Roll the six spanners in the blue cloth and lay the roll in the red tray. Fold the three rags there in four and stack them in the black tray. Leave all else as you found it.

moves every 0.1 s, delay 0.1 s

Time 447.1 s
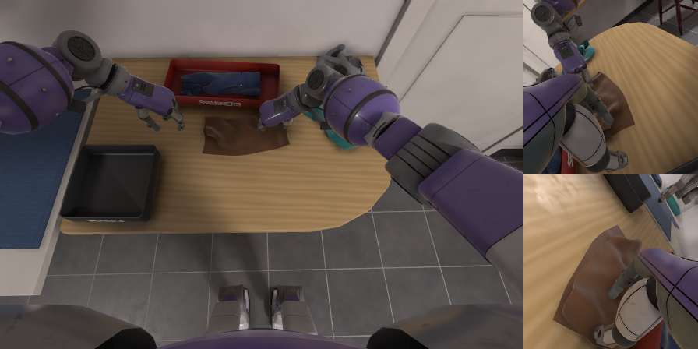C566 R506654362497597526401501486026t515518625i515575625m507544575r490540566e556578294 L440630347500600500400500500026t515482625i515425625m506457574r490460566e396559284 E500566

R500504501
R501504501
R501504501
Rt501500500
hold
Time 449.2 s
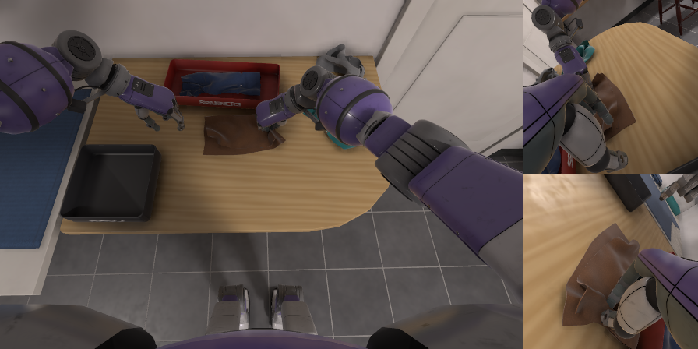C566 R503655362497596526401501486000t514538622i517553623m507544566r490541558e553577295 L440630347500600500400500500026t515482625i515425625m506457574r490460566e396560284 E500566

Rt501509497i500491497m500500497r500501498
Rt501507498i500494498m500501498
Rt502504499i501496499r500502499
Rt501503500i500498500m500500501r500501500
Rt501506499i500495499r500500502
R501504498t502511497i501491497r500500501
R501503498t502512496i502490496
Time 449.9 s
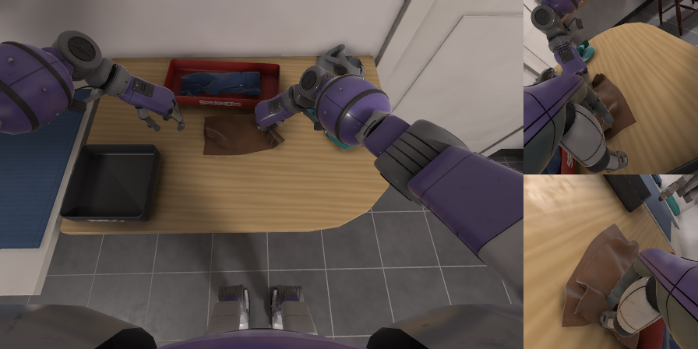C566 R502654362497596526401501486000t514537623i516553624m507545564r490543557e553578295 L440630347500600500400500500026t515482625i515425625m506457574r490460566e396560284 E500566

Rt502512496m500500499
R500503499r500500499
hold
hold
R501496499
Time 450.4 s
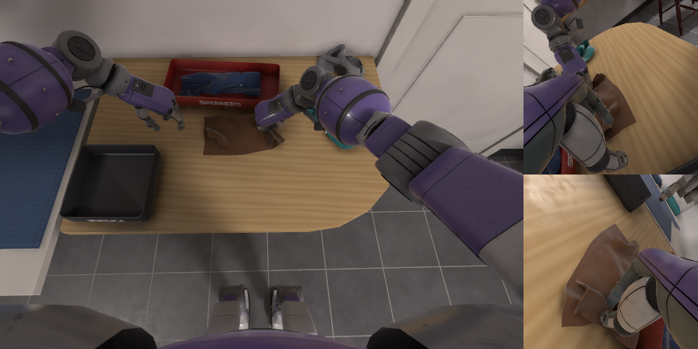C566 R502654362497596526401501486000t514538623i517553624m507545563r490543556e553578295 L440630347500600500400500500026t515482625i515425625m506457574r490460566e396559284 E500566

R502492497499501500500
R502489497499502500500t502510497i501492497
R501489496499502500500t501506499i500496499
R501488497t501504499i500497499m500500501
R502488497500501501500t501505499r500500501
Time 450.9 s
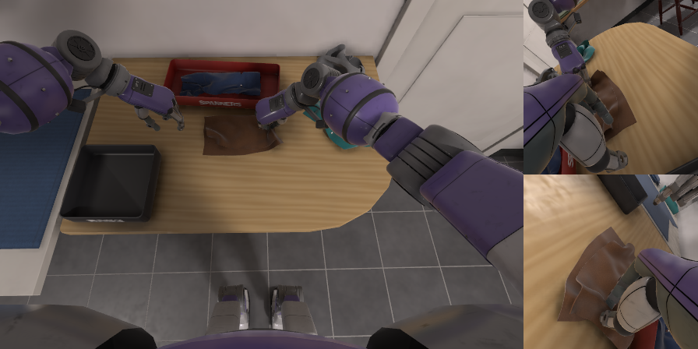C566 R503650361498597525401501488000t514538624i516554625m507545563r490543556e559578293 L440630347500600500400500500026t515482625i515425625m506457574r490460566e396559284 E500566

R501493499500501501500i501495499
Rm499500501r500500502
R499500500
Rt501506498m500500501
hold
